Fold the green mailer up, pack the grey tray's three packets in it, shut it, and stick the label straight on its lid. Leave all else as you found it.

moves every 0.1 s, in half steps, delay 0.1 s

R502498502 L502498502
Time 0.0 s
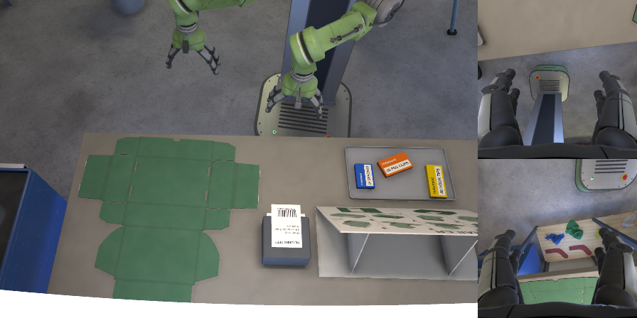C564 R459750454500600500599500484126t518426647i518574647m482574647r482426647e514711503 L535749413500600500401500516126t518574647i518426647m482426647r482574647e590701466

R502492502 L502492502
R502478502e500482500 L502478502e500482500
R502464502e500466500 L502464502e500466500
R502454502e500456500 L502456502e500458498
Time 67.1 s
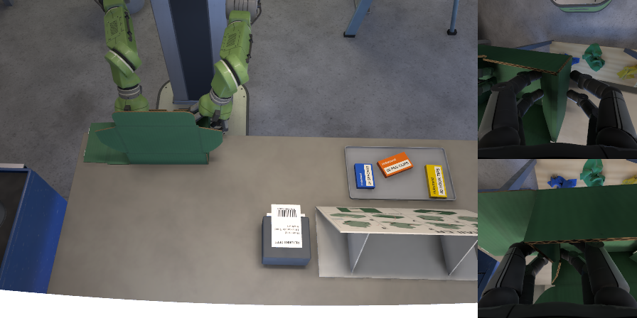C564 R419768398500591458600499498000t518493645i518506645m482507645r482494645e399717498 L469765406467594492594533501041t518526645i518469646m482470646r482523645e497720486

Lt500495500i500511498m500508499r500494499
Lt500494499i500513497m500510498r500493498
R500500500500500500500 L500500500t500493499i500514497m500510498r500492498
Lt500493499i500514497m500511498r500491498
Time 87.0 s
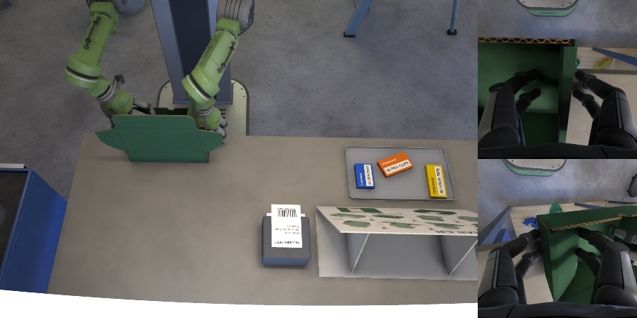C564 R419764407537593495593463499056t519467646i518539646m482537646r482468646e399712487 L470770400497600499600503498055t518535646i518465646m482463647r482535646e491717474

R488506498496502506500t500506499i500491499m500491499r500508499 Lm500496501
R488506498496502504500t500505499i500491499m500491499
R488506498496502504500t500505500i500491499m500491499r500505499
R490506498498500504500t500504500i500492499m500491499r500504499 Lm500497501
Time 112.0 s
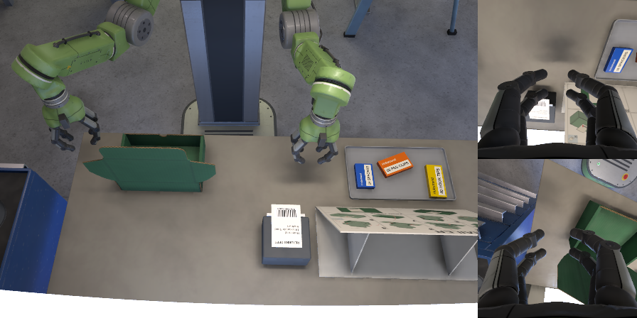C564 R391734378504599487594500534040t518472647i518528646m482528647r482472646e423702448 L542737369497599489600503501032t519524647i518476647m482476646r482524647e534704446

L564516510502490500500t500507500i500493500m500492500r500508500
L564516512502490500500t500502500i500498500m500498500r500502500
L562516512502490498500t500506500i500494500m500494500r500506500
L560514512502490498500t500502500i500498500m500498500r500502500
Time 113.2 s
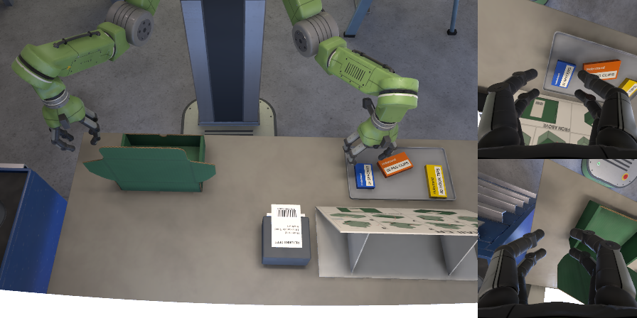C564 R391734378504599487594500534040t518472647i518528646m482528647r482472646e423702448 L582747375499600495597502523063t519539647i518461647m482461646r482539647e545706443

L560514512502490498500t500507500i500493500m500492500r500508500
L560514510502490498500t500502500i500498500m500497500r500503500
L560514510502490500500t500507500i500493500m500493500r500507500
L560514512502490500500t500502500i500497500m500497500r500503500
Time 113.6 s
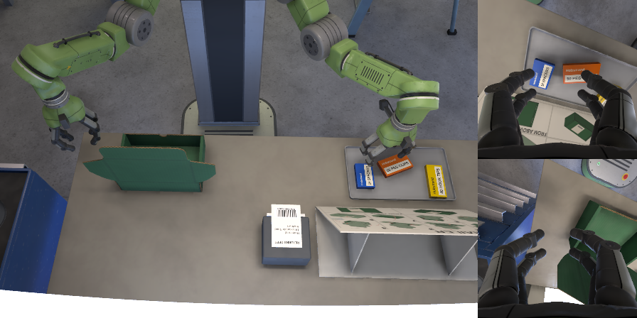C564 R391734378504599487594500534040t518472647i518528646m482528647r482472646e423702448 L596751377500600497595501530073t519545647i518456647m482455647r482545647e551706440

L560514512502490498500t500507500i500492500m500492500r500508500
L554512512502492498500t500511500i500489500m500489500r500511500
L532508509500494498500t500513500i500487500m500487500r500513500
L510502504500498498500i500490499
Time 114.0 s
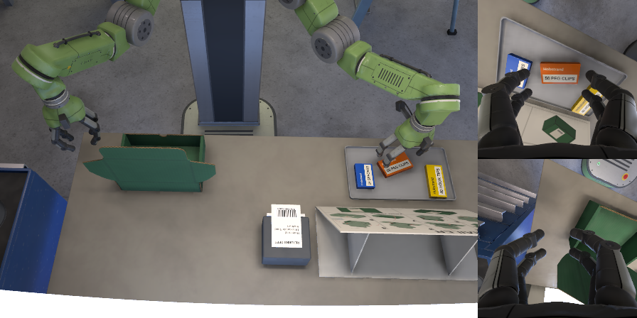C564 R392734378504599487594500534040t518472647i518528646m482528647r482472646e423702448 L608754379500600498593501536093t519555647i518446647m482446647r482554647e557705437

Lr500505499
hold
hold
hold
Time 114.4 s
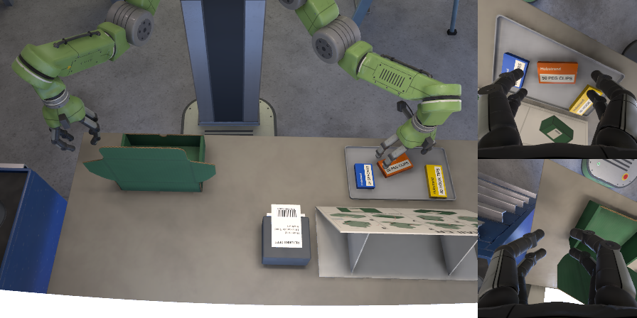C564 R391734378504599487594500534040t518472647i518528646m482528647r482472646e423702448 L609754379501600498593500537106t519561647i518439647m482439647r482561647e558705437

L498498502
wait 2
L502526500t500498500i500502500m500502500r500498500
L504552498t500495500i500506501m500506501r500493501
L506554498t500498500i500502500m500502500r500498500
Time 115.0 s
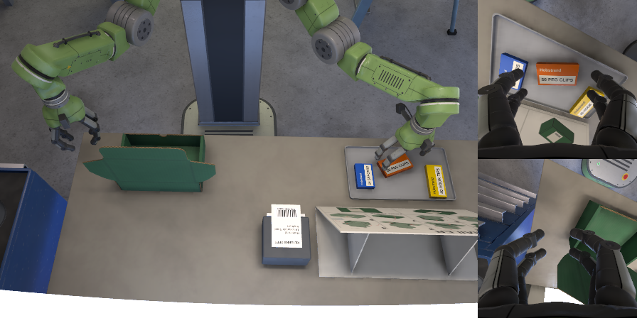C564 R391734378504599487594500534040t518472647i518528646m482528647r482472646e423702448 L609759379501600499593500537105t519560647i518439646m482440647r482560646e558706437

L504544498t500497501i500505501m500504501r500495501
L502536500t500502500i500499500m500498500r500502500
L500528502
L498516502m500498499
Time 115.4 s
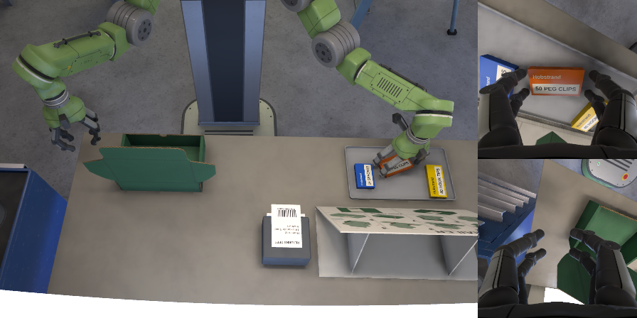C564 R392734378504599487594500534040t518472647i518528646m482528647r482472646e423702448 L610768378500600499593500537100t519558647i518443647m482443647r482557647e558709437

hold
hold
Lt500496500i500502500m500502500r500498500
L500500502500498500500t500490500i500507500m500508500r500492500
Lt500488500i500511500m500511500r500489500
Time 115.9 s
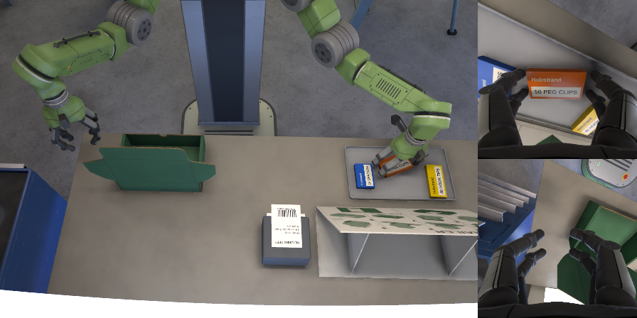C564 R392734378504599487594500534040t518472647i518528646m482528647r482472646e423702448 L610769378501600498593500537101t519559647i518442647m482442647r482559647e558709437

Lt500499500i500503500m500503500r500498500
Lt500498500i500508501m500507501r500494501
Lt500493500i500512501m500513501r500489501
Lt500491500i500514500m500514500r500487500
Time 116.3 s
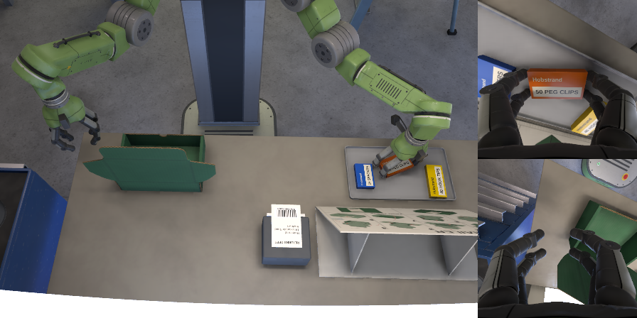C564 R391734378504599487594500534040t518472647i518528646m482528647r482472646e423702448 L610769378500600499593500537090t519552647i518447647m482448647r482552647e558709437

Li500513500
Lm500512500r500488500
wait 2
L500470502
L500440502
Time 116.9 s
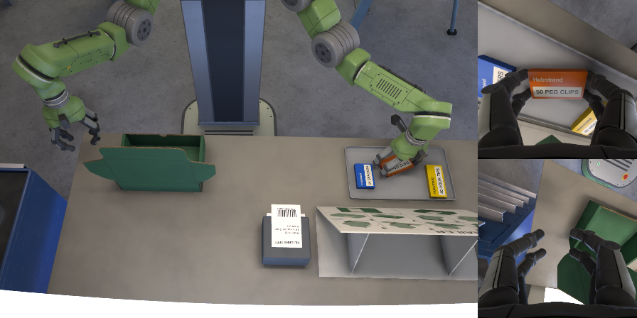C564 R391734378504599487594500534040t518472647i518528646m482528647r482472646e423702448 L610769378500600499593500537085t519550647i518449647m482450647r482551647e558709437

L500428502
L490430502
L454452501500504500500
L416480503500506500500
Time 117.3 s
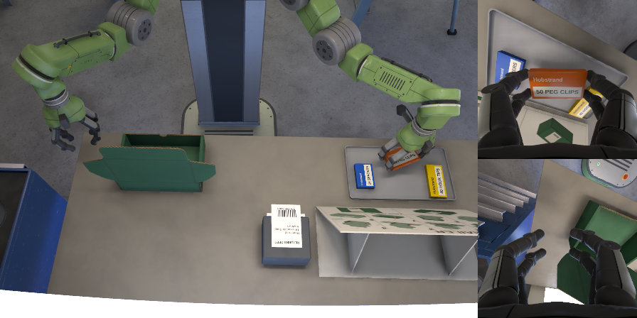C564 R392734378504599487594500534040t518472647i518528646m482528647r482472646e423702448 L609756378501600498593500537085t519551647i518450647m482450647r482551647e558706437

L396492503500508500500
L392492504500508500500
L394492503500508502500
Re500502498 L396494503502506502500e457500527
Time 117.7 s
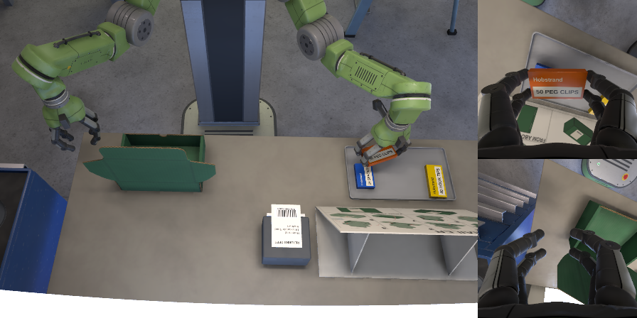C564 R391734378504599487594500534040t518472647i518528646m482528647r482472646e423702448 L589753379502600498595499532085t519551647i518450647m482450647r482551647e547709443

L396494501502506502500
L394494503500508502500
L394494503500508502500
L396492503500506502500
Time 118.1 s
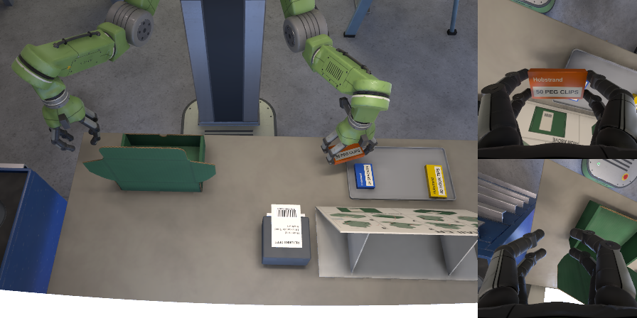C564 R391734378504599487594500534040t518472647i518528646m482528647r482472646e422703448 L566751379501600498596499527085t519551647i518450647m482450647r482551647e538709449

L396492503500506502500
L396494503500508502500
L396494503500508502500
L396492503500508502500
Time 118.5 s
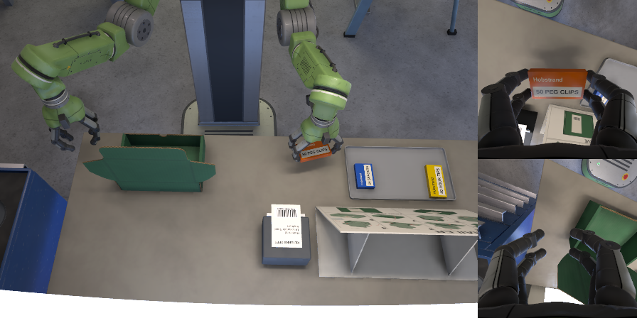C564 R391734378504599487594500534040t518472647i518528646m482528647r482472646e422703448 L543750380501600498597499522085t519551647i518450647m482450647r482551647e533710454

L398492503500508502500
L396492503500506502500
L396492501500506502500
L398492501500508502500
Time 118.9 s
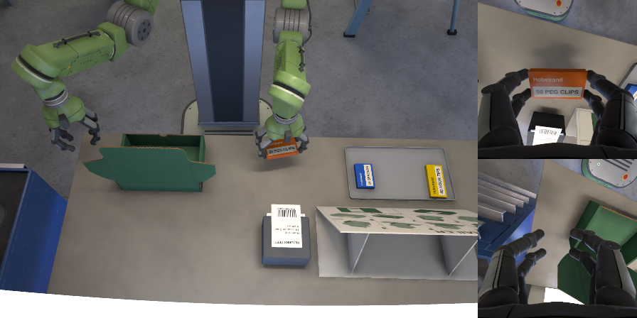C564 R391734378504599487594500534040t518472647i518528646m482528647r482472646e422703448 L521748380501600498598499517085t519551647i518450647m482450647r482551647e529710454

L398492503500508502500
L398492503500506502500
L396492503500506502500
L396492503500508502500
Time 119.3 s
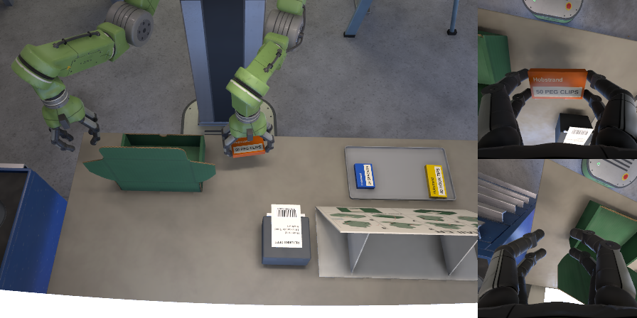C564 R391734378504599487594500534040t518472647i518528646m482528647r482472646e422703448 L498747381502600498599499512085t519551647i518450647m482450647r482551647e524710449

L398494501500508502500
L398496497500506504500
L398498495500506504500
L398500493498508502500
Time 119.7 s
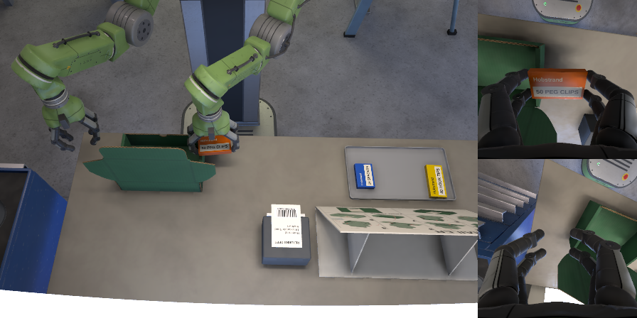C564 R391734378504599487594500534040t518472647i518528646m482528647r482472646e423703448 L475746381501600499600499507085t519551647i518450647m482450647r482551647e515709442

L398502491498508502500
L398502491500508502500
L398502491500508502500
L406502491498506502500
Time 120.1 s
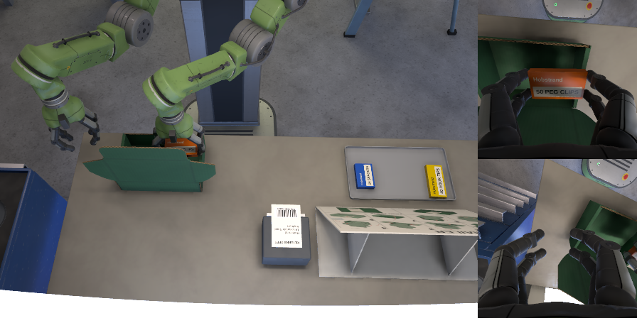C564 R391734378504599487594500534040t518472647i518528646m482528647r482472646e423703448 L452747379501600499600499501085t519551647i518450647m482450647r482551647e501706435

L444500496
L482498499
L502498500
hold
